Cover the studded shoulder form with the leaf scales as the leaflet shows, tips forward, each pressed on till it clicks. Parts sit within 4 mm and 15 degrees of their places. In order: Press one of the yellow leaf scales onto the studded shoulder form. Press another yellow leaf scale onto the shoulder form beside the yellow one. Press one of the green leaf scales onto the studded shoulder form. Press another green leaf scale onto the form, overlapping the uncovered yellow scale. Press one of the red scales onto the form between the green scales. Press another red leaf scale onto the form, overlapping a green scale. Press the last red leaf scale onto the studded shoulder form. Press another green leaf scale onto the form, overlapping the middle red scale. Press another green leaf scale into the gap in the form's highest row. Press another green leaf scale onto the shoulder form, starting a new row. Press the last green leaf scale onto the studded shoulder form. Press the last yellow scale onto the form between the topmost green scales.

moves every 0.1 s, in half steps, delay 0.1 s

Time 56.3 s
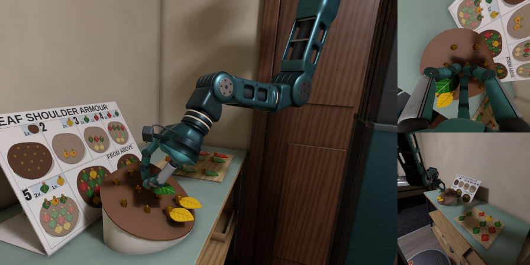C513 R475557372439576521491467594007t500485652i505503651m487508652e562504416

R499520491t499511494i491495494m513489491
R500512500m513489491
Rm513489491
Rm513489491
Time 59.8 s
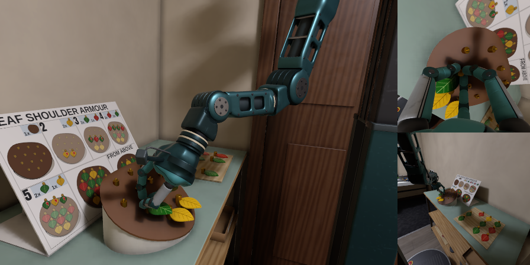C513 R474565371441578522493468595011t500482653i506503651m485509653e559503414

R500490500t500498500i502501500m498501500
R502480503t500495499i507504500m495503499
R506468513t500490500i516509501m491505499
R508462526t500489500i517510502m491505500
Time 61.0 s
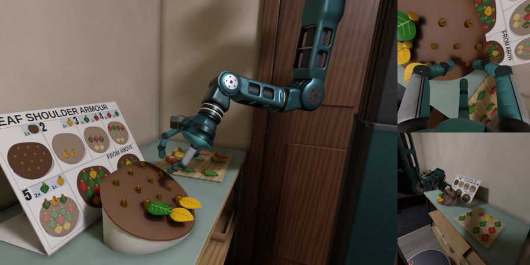C513 R486556407441579518488469594042t500471652i525515653m474515652e581509431

R534508605502498499500
R535508603501498497500
R535510603501498497500
R533510604502498499500
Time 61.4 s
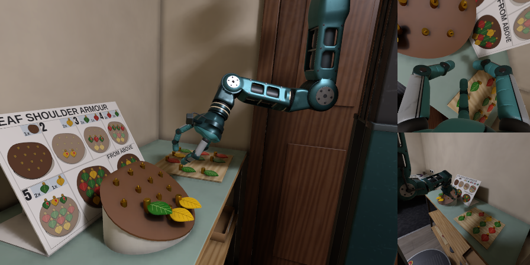C513 R493557428441579516486470594042t500471652i525515653m474515652e591508431

R534512605502498499500
R534514605502498499500
R533516604502496499500
R533514604
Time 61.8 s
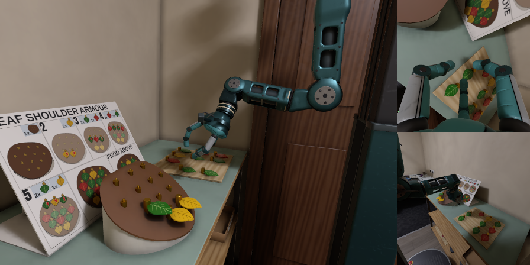C513 R501560451441579515483470594042t500471652i525515653m474515652e591508428

R533516604501498497500
R534518605501498497500
R533520606501498497500
R534520605502498496500
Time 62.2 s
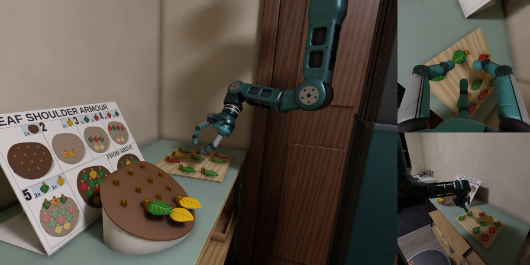C513 R509564473441580513481471594042t500471652i525515653m474515652e583509431

R534522605502498496500
R532524602501498497500
R531528593501498497500
R527530584501498497500
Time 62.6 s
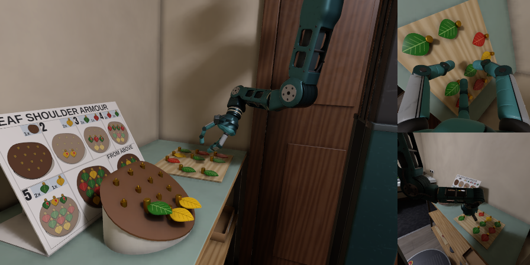C513 R515569492442581512478471593042t500471652i525515653m474515652e576508443

R522534563
R514536544
R508530521502500499500
R502520510
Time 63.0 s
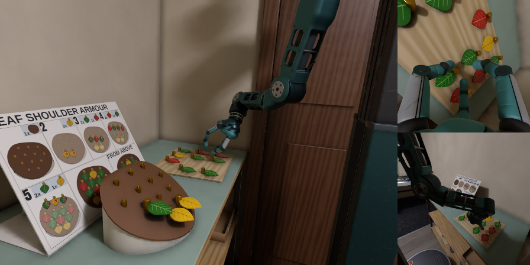C513 R518575500442581511478471593042t500471652i525515653m474515652e573506452

R501512502
R500504500
hold
hold
hold
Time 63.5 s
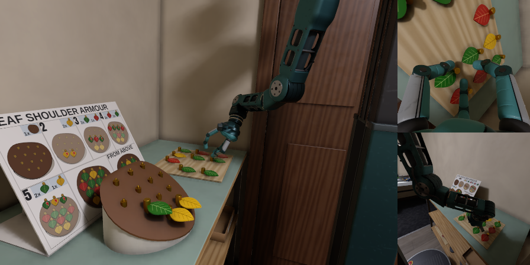C513 R518576501442581512478470593042t500471652i525515653m474515652e573505453

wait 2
R500506500t500505500i496497500m504498500
R500514500
R500520500t500505500i496497500m504498500
R500522500t500505500i495497500m504497500
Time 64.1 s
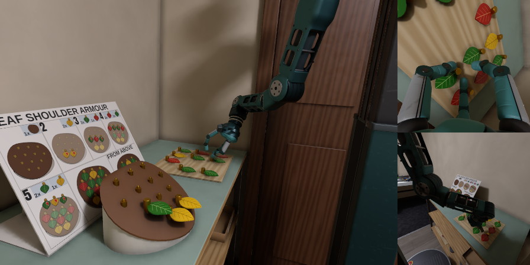C513 R518579500442581512478471593033t500476652i522513653m478513652e573505453

R500520500t500505500m504498500
R500514500t500505500i495497500m504497500
Rt500505500i495497500m504497500
R500502500t500505500i495497500m504497500
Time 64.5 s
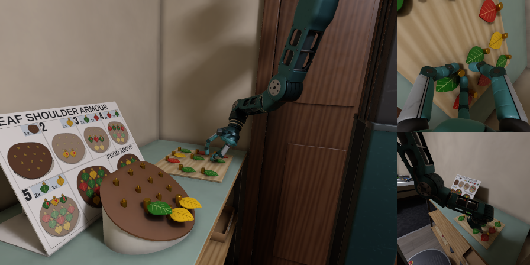C513 R518582501442581512478470593020t500483652i516509653m483510653e572505454

Rt500505500i495497500m505497500
Rt500505500i495497500m505497500
Rt500499500i495497500m500500499
Ri495497500m500500499
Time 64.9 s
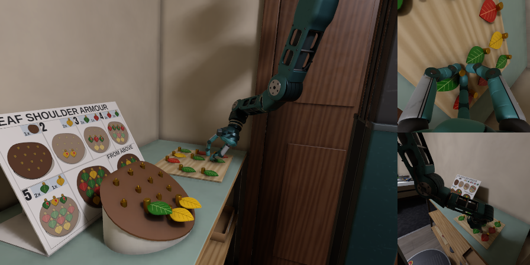C513 R518582501442581512478470593014t500485653i511506653m485509654e572505454

Ri495497499
Ri495497500
Rt500507497i493496495m508495496
Rt500512495i488493491m514492493
Rt500512494i487492490m515491492
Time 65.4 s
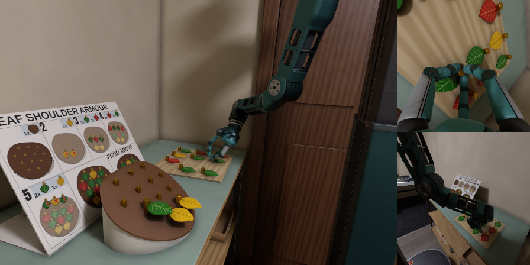C513 R518582501442581512478470593010t500485652i506503652m485509652e572505454

Ri488493492
Ri489494493
hold
R500498500
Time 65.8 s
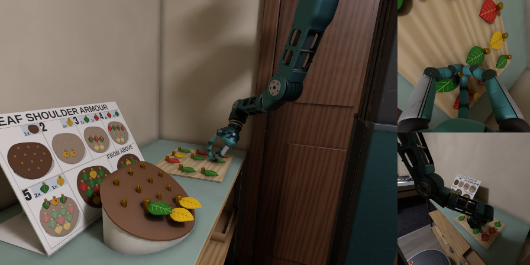C513 R518582501442581512478470593008t500486652i505503651m486508652e572505454

R502490499
R501478497
R495462486
R489450471
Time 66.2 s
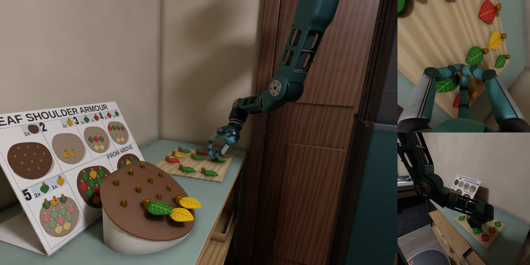C513 R518578500443581512478471593008t500486652i505503651m486508652e573506452

R481446445
R472448422499502503500t500512494i488493492m517490490
R468456405499504503500t500514493i486492491m519489489
R465462397499504503500t500515492i484491489m520488487
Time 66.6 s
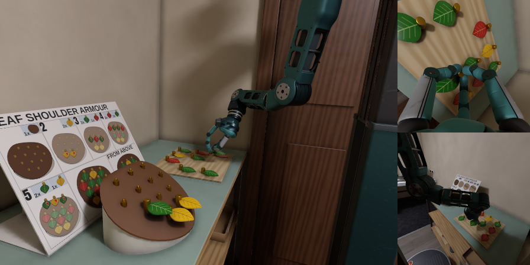C513 R514568488442581513479470593008t500486652i505503651m486508652e578508439

R466468395501502504500i485492489
R465472393501502504500i485492490
R466476395
R463478394499502503500
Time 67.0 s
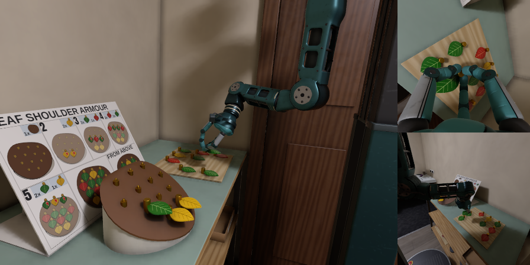C513 R506562466442580515482469593007t500486652i504503651m486508652e586509429

R463478394501502504500
R463480394501502504500
R465482393501502504500
R462484393499502503500
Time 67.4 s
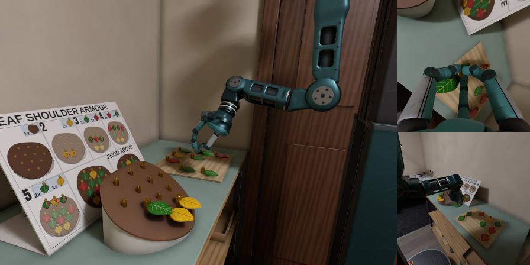C513 R499557444440579517484468593007t500486652i504503651m486508652e593508428

R462486393499502503500
R460488394499502503500t500516492i486493491
R462492393499502503500
R462494393499502503500
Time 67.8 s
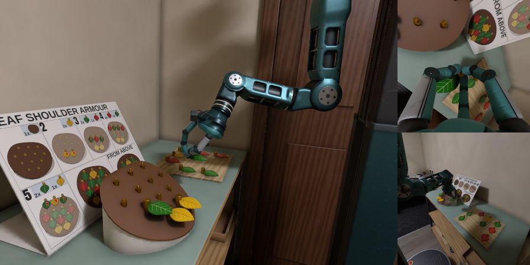C513 R490554420440577519487467594007t500486652i505503651m486508652e589508432

R465500400499502503500
R469506410499502503500
R476518431
R484524453
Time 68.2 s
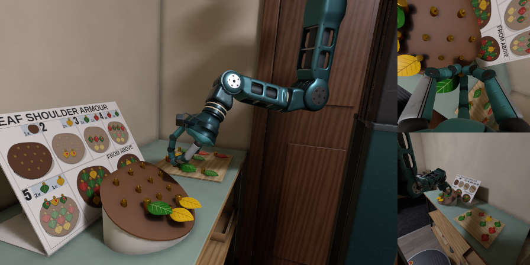C513 R484556401438576520489467594007t500486652i505503651m486508652e579509430

R494526477498500501500
R497520492t500511494i492497495m515491491
R502514499i492497495
R500504500i492497495
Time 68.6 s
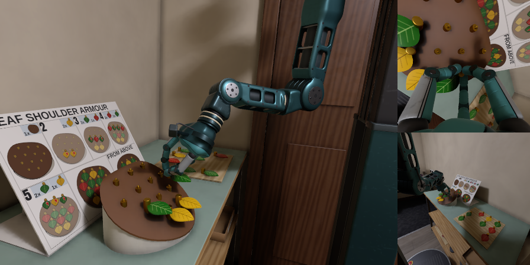C513 R483560398438576520490467594008t500486652i505503651m486508652e578508429

Ri492496495
hold
hold
R500510500502500496500i492497496
R497520499503502493500
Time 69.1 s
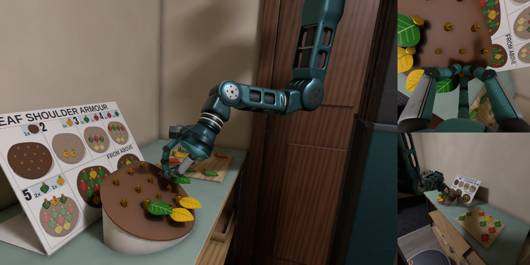C513 R483561398439577520489467594008t500486652i505503651m486508652e577508429

R497522499501502494500
R499518498
R500516500
R500514500
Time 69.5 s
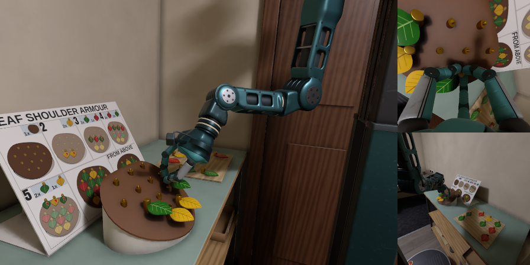C513 R483564398441578521489467594008t500486652i505503651m486508652e576508428

R501516502
R503522501
R504530502t500513493i490496494m517490489
R504536502t500514493i487494493m519489488
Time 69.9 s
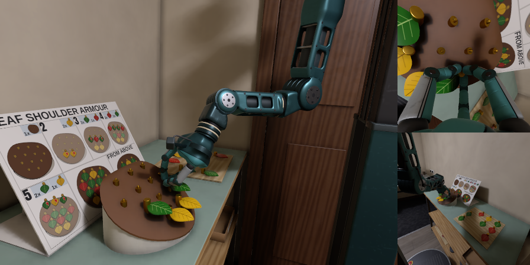C513 R483566398439577520490467594008t500486651i506503651m486508651e575508428

R504536502i482489487
R504532502t500514493
R504520502
R503510501
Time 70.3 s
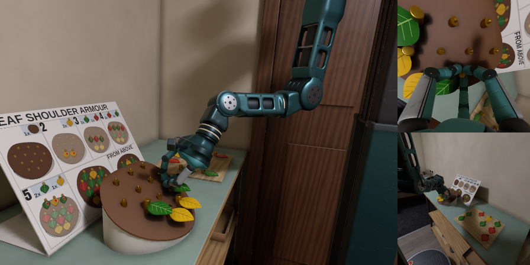C513 R483566398439577520490467594007t500487651i505503651m486508651e575508428

R501502502
R503494501
R503494501
hold
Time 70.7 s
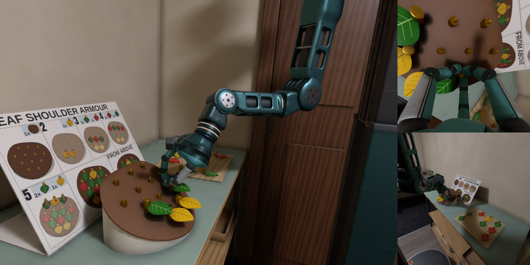C513 R483566398441578521489467594007t500486651i504502650m486508651e575508428

Rt500515492i485491489m520488488
hold
Rt500512494i489493492m515491491
R503498501t500504498i496498497m505497497
Rt500499500i501500500m499500500
Rt500499500
R500496500t500499500i501501500m499501500
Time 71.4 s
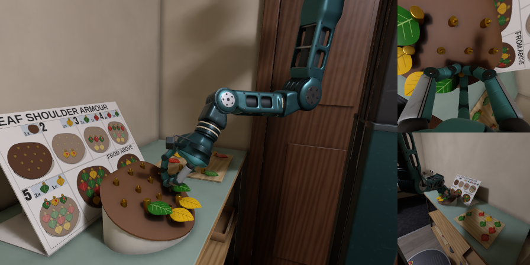C513 R483566398441578521489467594010t500484652i505503651m484509652e576508428

R500488500t500498500i502501500m498501500
R501478502t500495499i507504500m495503499
R504468512t500488500i516509501m490506500
R508462526i517510502m490506501
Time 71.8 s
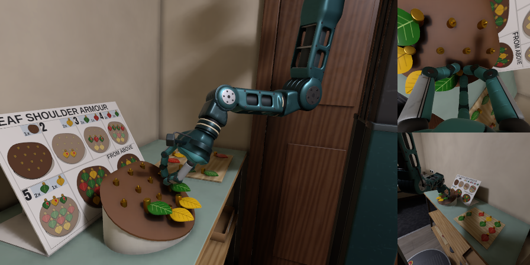C513 R483562399441578521489467594023t500478652i512507651m479512651e576508429

R517464552m494503501
R525474575i507504501m499501501
R531484593499500498500t500499500
R534492601
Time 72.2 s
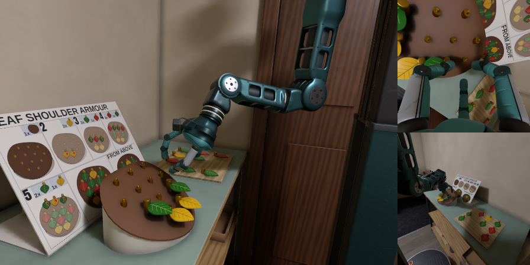C513 R487556410441578520489467594041t500471652i524514653m474515653e584509432

R534500605499502498500
R534504605
R534506605
R534506605502502499500
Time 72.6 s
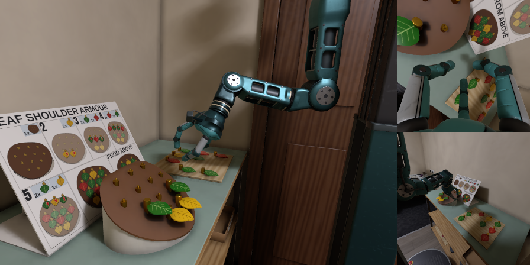C513 R495556434442579519489469594042t500471652i525515653m474515653e592508430

R534508605
R534510605501502497500
R534514605
R533514606
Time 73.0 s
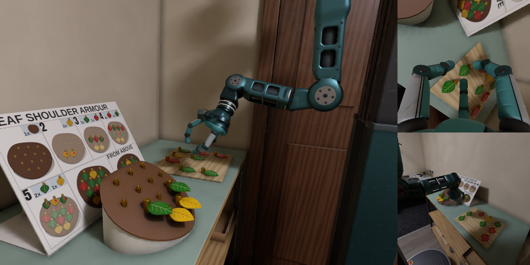C513 R501557453442579519489469594042t500471652i525515653m474515653e590508427

R534514605502504499500
R534514605501504497500
R534516608
R534518608501502497500
